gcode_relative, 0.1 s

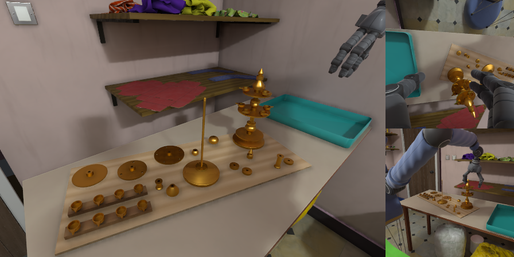R 543 -630 347, 18 21 -96, -10 98 20, 103, tips 0 -68 177, 15 57 178, -15 57 178. Camera 282 136 478, 73 -48 -49, -55 -84 2

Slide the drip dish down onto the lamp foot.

G91 G1 X-1.5 Y18.5 Z5.2 A2.7 B-2.7 C1.0 S84.4
M100 (thumb) 0.0 3.5 0.0
M100 (index) 0.0 -3.6 -1.9
M100 (middle) 0.0 -3.6 -1.9
